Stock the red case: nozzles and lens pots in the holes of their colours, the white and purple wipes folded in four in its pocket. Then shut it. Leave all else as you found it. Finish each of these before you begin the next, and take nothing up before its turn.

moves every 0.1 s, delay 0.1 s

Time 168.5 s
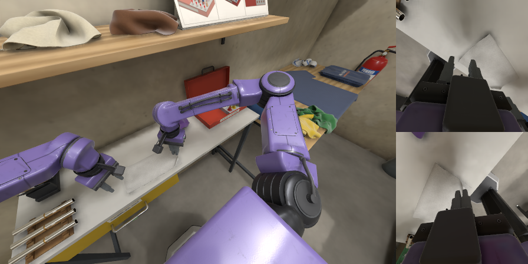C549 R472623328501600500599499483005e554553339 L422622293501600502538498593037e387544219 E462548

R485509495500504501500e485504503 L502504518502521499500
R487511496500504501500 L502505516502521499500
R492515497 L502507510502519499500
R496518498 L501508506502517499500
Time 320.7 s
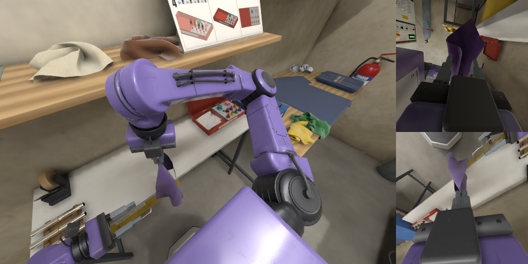C549 R470582295490599503403491477002e541553339 L447628272576521561437500578046e382586163 E462548

hold
hold
hold
hold
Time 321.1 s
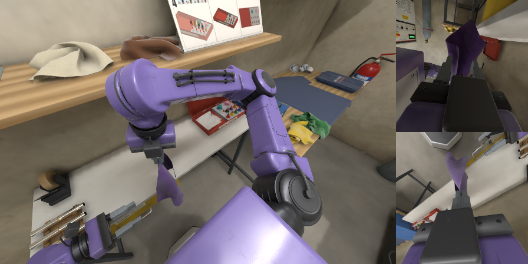C549 R470582295490599503403491477002e541553339 L447628272576521561437500578046e382586163 E462548

hold
hold
hold
hold
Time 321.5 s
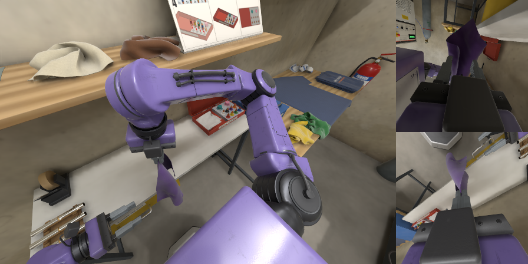C549 R470582295490599503403491477002e541553339 L447628272576521561437500578046e382586163 E462548

hold
hold
hold
hold
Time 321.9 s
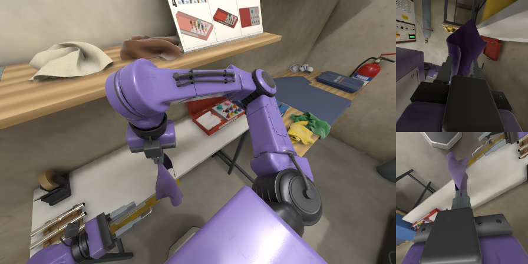C549 R470582295490599503403491477002e541553339 L447628272576521561437500578046e382586163 E462548

hold
hold
hold
hold
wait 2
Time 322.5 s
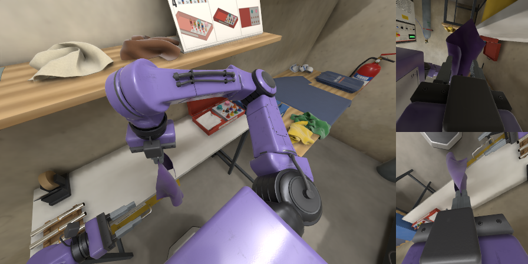C549 R470582295490599503403491477002e541553339 L447628272576521561437500578046e382586163 E462548

hold
hold
hold
hold
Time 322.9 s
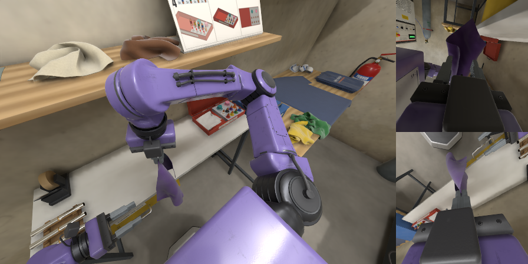C549 R470582295490599503403491477002e541553339 L447628272576521561437500578046e382586163 E462548

hold
hold
hold
L504500502
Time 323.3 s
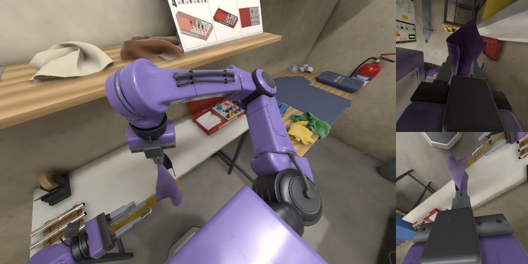C549 R470582295490599503403491477002e541553339 L447628272576521561437500578046e382586163 E462548

L509500504
L515500508
L519501510500501501500
L521501512
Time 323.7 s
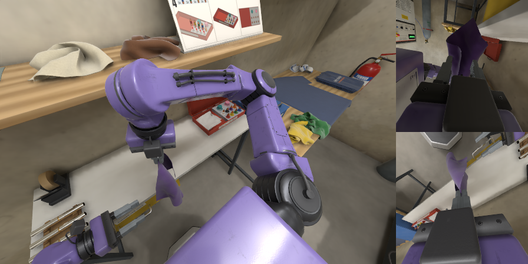C549 R470582295490599503403491477002e541553339 L450628274576521561437500578046e381588165 E462548

L521501512
L520501512499500501500
L520502513
L518502513
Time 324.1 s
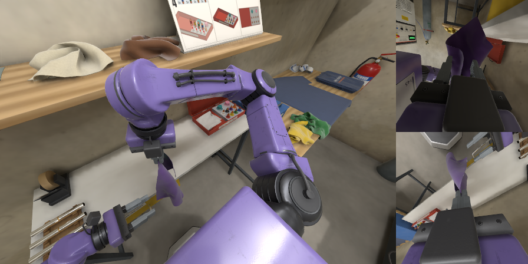C549 R470582295490599503403491477002e541553339 L458629278576522561438500578046e380591173 E462548

L516502512
L512501509499500501500
L509501506
L505501503
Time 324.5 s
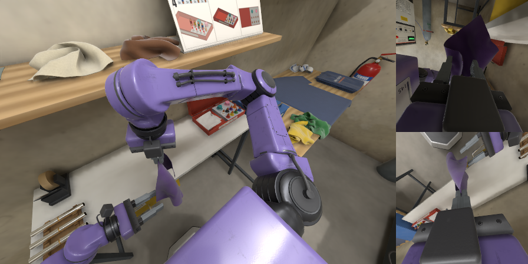C549 R470582295490599503403491477002e541553339 L463629282576523560438500578046e378593181 E462548

hold
hold
hold
L500499500500499500460
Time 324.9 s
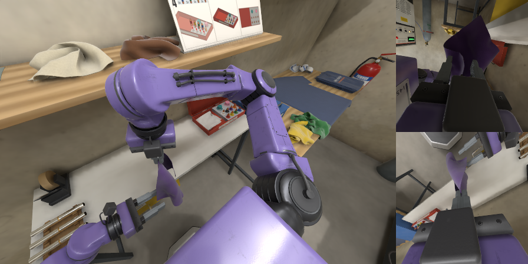C549 R470582295490599503403491477002e541553339 L464629283576524560438500578046e378593183 E462548

L500499500500499500460
L500500500500500500475
hold
hold
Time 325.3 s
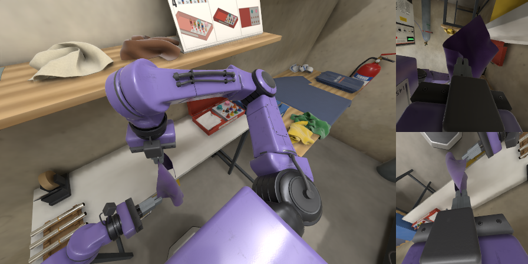C549 R470582295490599503403491477002e541553339 L464629283576524561438500578002e378593182 E462548

hold
hold
hold
hold
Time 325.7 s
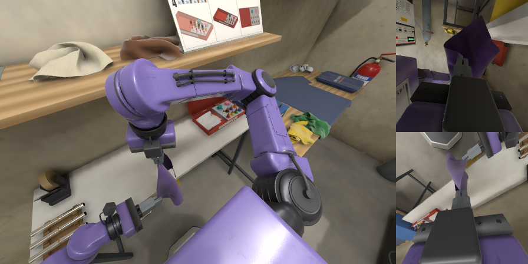C549 R470582295490599503403491477002e541553339 L464629283576524560438500578002e378593183 E462548

hold
hold
hold
hold
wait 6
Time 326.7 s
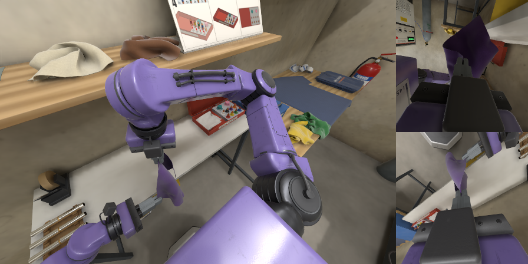C549 R470582295490599503403491477002e541553339 L464629283576524560438500578002e378593183 E462548

R502500501499503499500 L498497498498500503500
R503501502498505498500 L495494496496500505500
R506502503497509497500e505500500 L491490494494500509500
R507503503496510497500e507502501 L488489493492500511500
R508503504495512496500e508501500 L486487493490500513500
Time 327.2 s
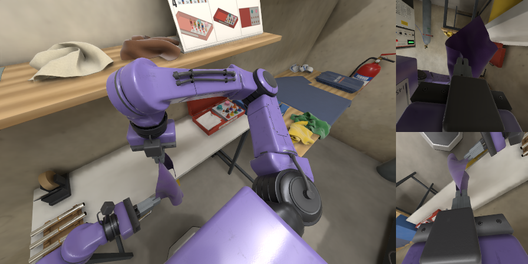C549 R471582296492600502402492483002e542552339 L463628282575530559438500578002e376586183 E462548

R508503504495512496500e509500500 L486487492489500513500
R507503504495513496500 L486486492489500513500
R507503503495513496500 L486486492490500513500
R507503503495513497500 L486485493490500513500
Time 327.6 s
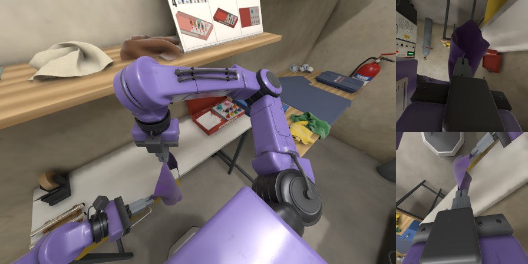C549 R474584297496600497400496498002e545553339 L458623279569547555437500578002e376565185 E462548

R507503504495513498500 L487485494490500513500
R506504504495514499500 L489485494490500513500
R506504504496515500500 L490485495491501512500
R505504503496516501500 L490484496491501512500
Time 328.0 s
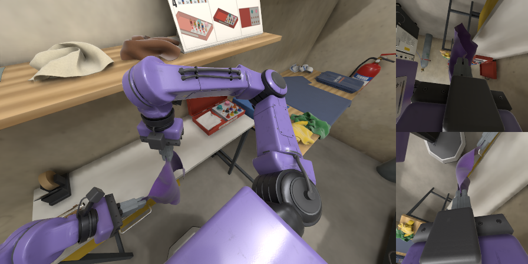C549 R476585298498600491401500515002e550553339 L453618277560564549437500578002e380548185 E462548

R505504503496516502500 L490483497491502511500
R505505503496516501500e515508500 L491483497491502511500
R505505503496515501500 L492483497491501511500
R505505503496515501500 L492483498491501511500
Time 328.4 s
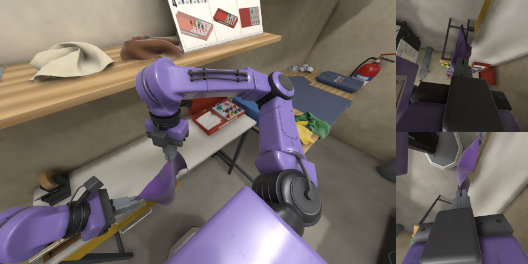C549 R478586300495599487406500534002e555555339 L449612275551576540439500579002e385538185 E462548

R505505503496516502500 L492482499492501511500
R505505503497516502500 L492483500493502511500
R504504503497516502500 L493484501494502511500
R503504503497515502500 L493485502496502511500
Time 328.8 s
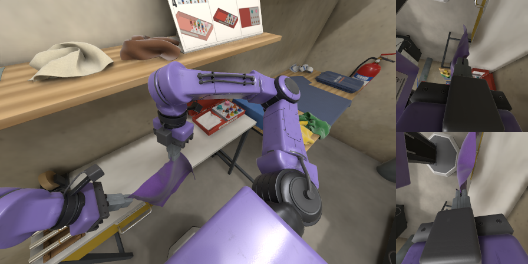C549 R480588301490598483414500551002e561557338 L446606274540586531440499580002e390530186 E462548

R502503502497515502500 L494485503497503511500
R502504502498516503500 L494486504498503511500
R502503502498516503500 L495486504498503511500
R502504502498516503500e514508496 L495486505499503511500e510490506
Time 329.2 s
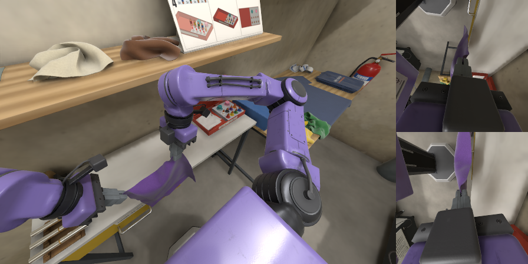C549 R480590301484597482426500567002e566558337 L444600275529592526443495582002e395524188 E462548

R502503502497515503500 L495486505499503511500e507493507
R502503502497515503500 L495487505499503510500e505495507
R502503503498513502500 L495488505499503509500e506494507
R502503502499510501500 L496490504499502507500e504496506
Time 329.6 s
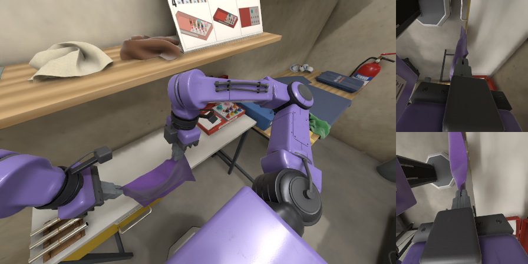C549 R481591302477596483440500580002e571561336 L442595277517596524446489584002e398521191 E462548

R501502501499507501500 L498493502500501505500e501499505
L498496501500501503500
L499499500
R500500500500501500500
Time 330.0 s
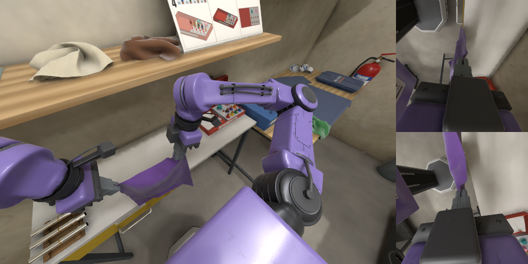C549 R482592303474595484448500586002e573561335 L441593278511597523449486585002e398520193 E462548

hold
hold
hold
hold
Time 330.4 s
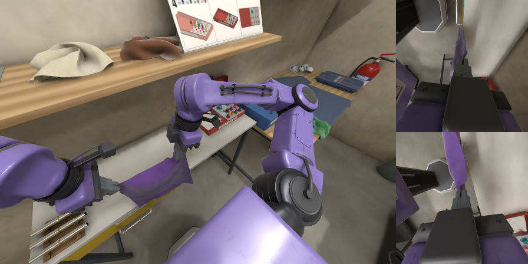C549 R482592303474595484449500586002e574561335 L441593278511597522449486585002e398520193 E462548

hold
hold
hold
hold
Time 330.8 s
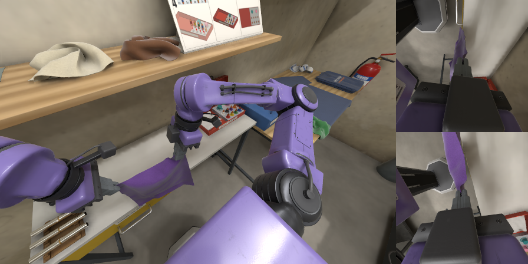C549 R482592303474595484449500586002e574561335 L441593278511597523449486585002e399520193 E462548

hold
hold
hold
hold
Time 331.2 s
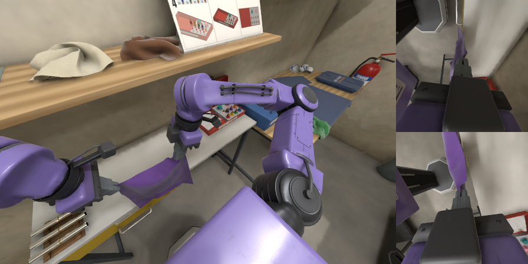C549 R482592303474595484449500586002e574561335 L441593278511597523449486585002e399520193 E462548

hold
hold
hold
hold
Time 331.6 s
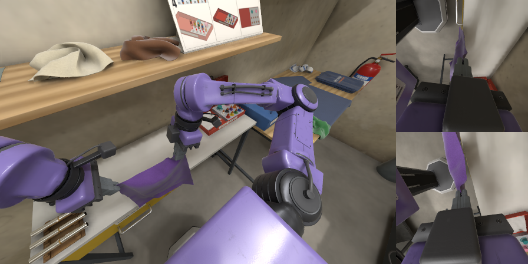C549 R482592303474595484449500586002e574561335 L441593278511597523449486585002e399520193 E462548

hold
hold
R500500500500502500500 L498501503503500500500
R500501500500503500500 L496502506507500500500
R499502501500505500500 L494503510511501500500
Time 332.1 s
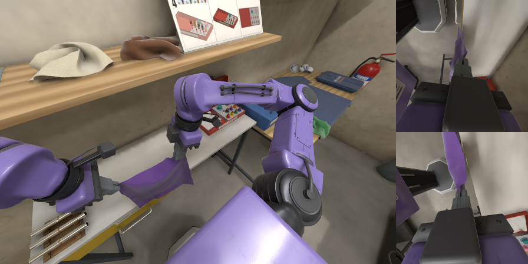C549 R482592303474595485450500587002e574561335 L441593279511596524449484585002e398520193 E462548

R499503501500506500500 L493504513514501501500e490511491
R499503502500507500500 L492505515516502501500e486515491
R500504502500508500500 L492504516517501501500e486515491
R499503502500508500500 L492503516517502501500e490512490
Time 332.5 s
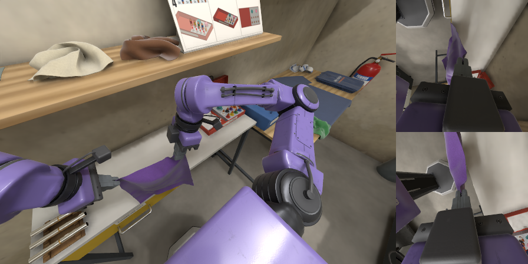C549 R481593304473595487456500590002e574562334 L438594283510591540451470582002e395524190 E462548

R499503503500508500500 L493503516516502501500
R499503503500510501500 L493503519515504499500
R498503505500512501500 L494503523515506498500
R498503506500514500500 L493504528514507497500
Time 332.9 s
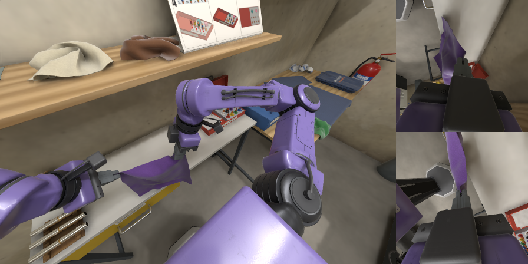C549 R481594305471595490467500594002e575562334 L436595290512582556454454576002e392527187 E462548

R497502508500515500500 L494503531514508496500
R497502508500516500500 L494503532513509496500
R497502508500516500500 L495502532513510496500
R497502507500516500500 L496502532513510496500
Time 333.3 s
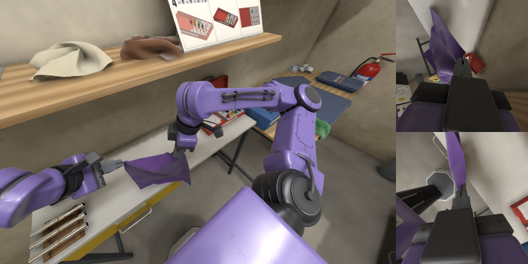C549 R480595307469595495485500599002e575561334 L434597301522571567459444572002e387533190 E462548

R497502507500516500500 L496501532514509496500
R496502507500516500500 L496501532514509496500
R496502507500516500500 L497501531513509497500
R495502507500516500500 L500501532510510500500
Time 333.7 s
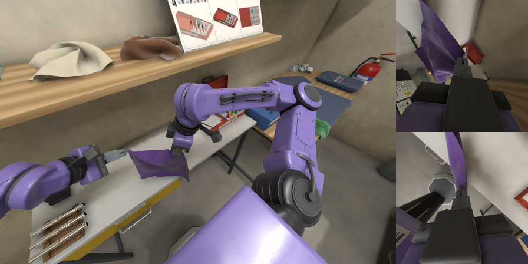C549 R479596310469595501505500600002e575560334 L432597312533558574465435567002e383541196 E462548

R494501507500516500500e494498504 L502501533507511503500
R494502507500515500500 L504501534505511506500
R493501507500515501500 L505501533504510506500
R493501507501515501500 L506500533505510507500
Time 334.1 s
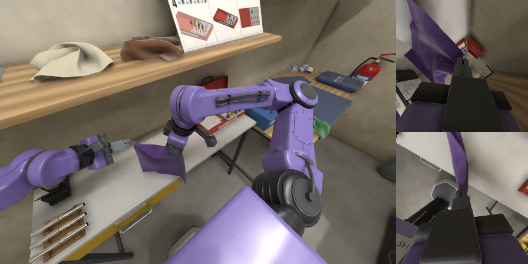C549 R477597312470595507524500597002e572559335 L433598324541554574476428565002e380550205 E462548

R492501506501515501500 L507500533505510507500
R492501505501515500500 L507500533505511507500
R493501505500515500500 L507501533504510506500
R493501505500515501500 L506501533504510507500
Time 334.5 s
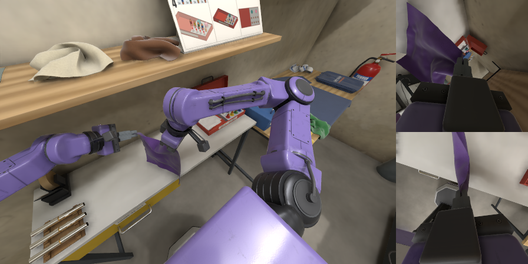C549 R474597315471595513542500591002e568556336 L435598336545554571491423563002e381557217 E462548

R493502505500515501500 L506501532504510507500
R493502504500515501500e486495502 L506500532504511507500
R493502503500515500500 L505501531504510507500
R491505502500514500500 L502505526504510506500
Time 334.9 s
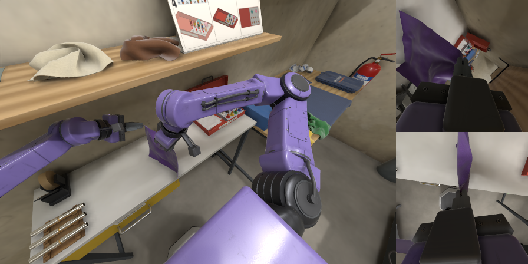C549 R471598316474595519558500582002e564554336 L437599347550555567506420560002e385563228 E462548

R489508501501512499500 L499510519503509506500
R486514497501507498500 L493515508501507505500
R483519492501501496500 L489518499500505504500
R482523488501498496500 L484522492498504503500
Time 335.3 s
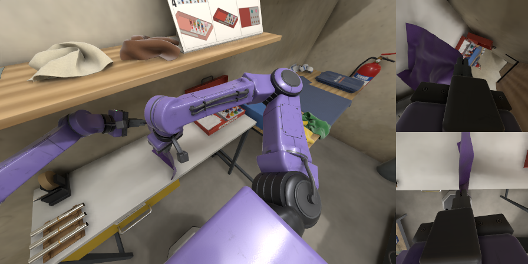C549 R467601316478595522568498573002e557551337 L436602353553556563517420557002e389568236 E462548

R482524486501497496500e468503505 L483524489498503502500
R483525485501497496500 L482525487497503502500
R483525486500497496500 L483525486497503502500
R482524485501497496500 L482524485497503503500
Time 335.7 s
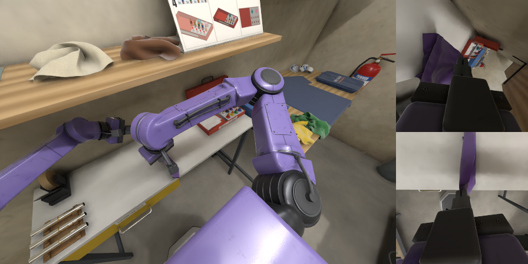C549 R461610311483596523565494576002e546551339 L430611350554559560522422558002e388572234 E462548

R482523484501497496500 L481523484497503504500
R482522482501496496500e464506498 L482522483497502505500
R482522482500496497500 L482521482496502505500
R481521482500496497500 L482521482496502505500
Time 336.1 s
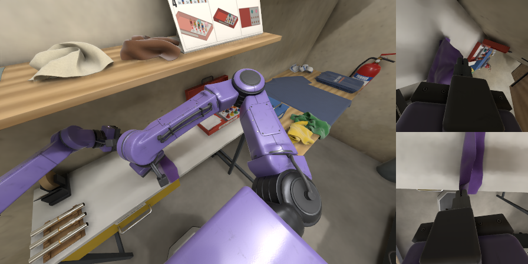C549 R455618306487596523561489578002e533552338 L424619344553564556527425560002e385575231 E462548

R481521482500496497500 L481521482496502505500
R481520482501496497500 L482521482496501506500e494498490
R481521482501496497500 L481521481496501506500e494496490
R482521481501496497500 L481520481497501506500
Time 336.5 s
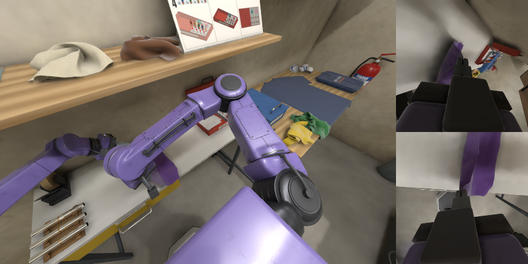C549 R448626299490597523557486581002e520554336 L417627337549570552533430563002e383575227 E462548

R482520482500496497500e468513488 L481520481497502506500
R481519481500496497500e469513487 L481519482496502506500
R479518481500496497500e470513486 L480518481496502506500
R478516480501497497500e470511484 L479515481496502506500
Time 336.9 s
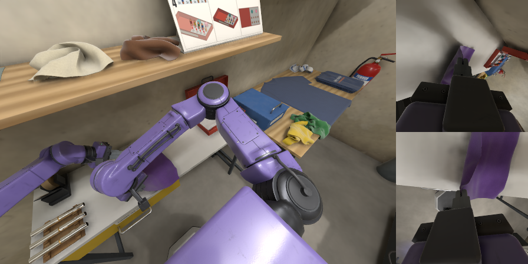C549 R441633292493597523552484584002e509558332 L410634331545575548539435565002e381574223 E462548

R479513481501497498500 L479513481496501506500
R486508486 L486508487497501505500
R493503493 L493504493
hold
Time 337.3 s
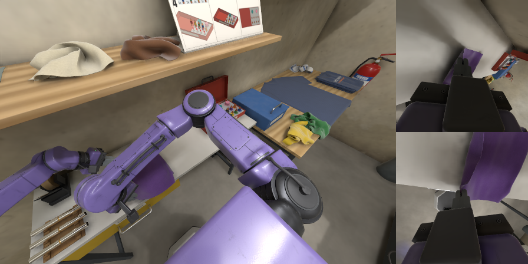C549 R435638287495597524549481585002e499561326 L404638325541580545544440567002e380573219 E462548

hold
hold
R492504493500499499500 L492503493498500502500
R484508485500498499500 L484507486497501504500
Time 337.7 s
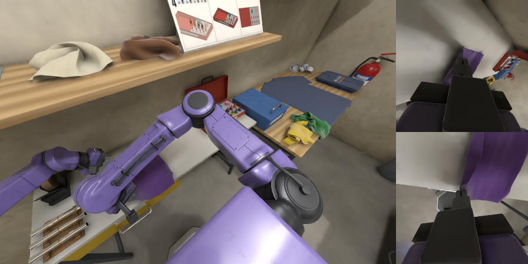C549 R434638286495597524549482585002e498561325 L404638324540580544545441567002e379573219 E462548

R477511479501497498500e475512480 L478510480496502506500
R476511478501497499500 L477511479496502507500
R477510480501497499500 L478510480496502507500
R480510483500497499500 L481509483496501506500
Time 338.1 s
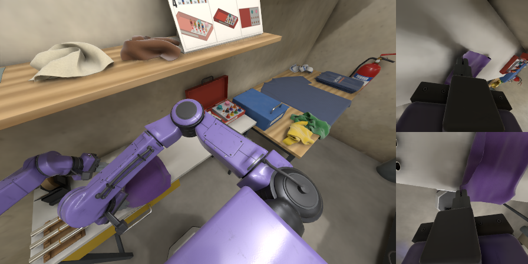C549 R427642279496597525546480586002e491565319 L397642318535585540550447569002e379572216 E462548

R485507487 L485507487497501505500
R489505490500498500500 L490505491
L495503494
R498501497 L498501497499500501500
